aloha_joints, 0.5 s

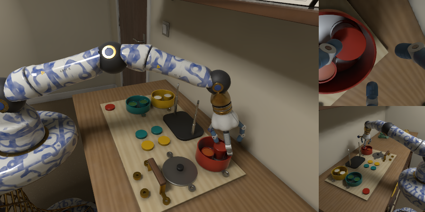R joints 7 67 -45 47 44 57 29, 717 -298 108, 30 -20 -93, 31 -91 29, 73, tips 0 -51 149, 36 21 146, -36 21 147. Torso joints 580. Base. Camera 242 -638 589, 39 74 -54, 90 -44 5
[0.125, 1.176, -0.782, 0.816, 0.769, 0.991, 0.513, 0.52, 0.000, -0.051, 0.149, 0.036, 0.021, 0.146, -0.036, 0.021, 0.147, 0.580, 0.000, 0.000, 0.000]

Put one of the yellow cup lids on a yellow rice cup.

[-0.071, 0.852, -0.722, 1.392, 0.696, 0.889, 0.138, 0.49, 0.000, -0.043, 0.147, 0.035, 0.021, 0.146, -0.036, 0.021, 0.147, 0.581, 0.000, 0.000, 0.000]
